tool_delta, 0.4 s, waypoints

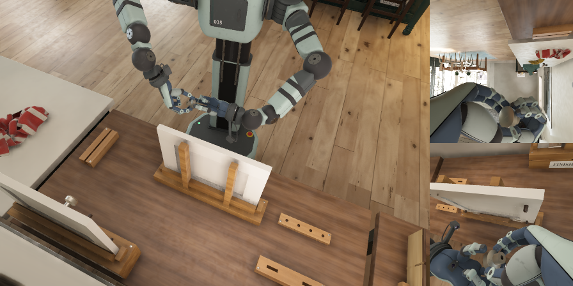R -58 676 644, 89 43 16, -27 78 -56, 23, tips 11 21 104, 20 57 105, 5 56 105, -9 36 47. L -45 682 645, -89 -43 -16, 36 -45 -81, 31, tips 13 -16 105, 20 -59 106, 5 -60 106, -8 -34 56. Base. Camera 1007, 3 81 58, 100 -4 0

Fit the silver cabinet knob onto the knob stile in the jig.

R499500500500500500485t501519494i499490497m500491496r500500501 L500500500500500500482t500493499i499502499m500505499r500499500 B500500500
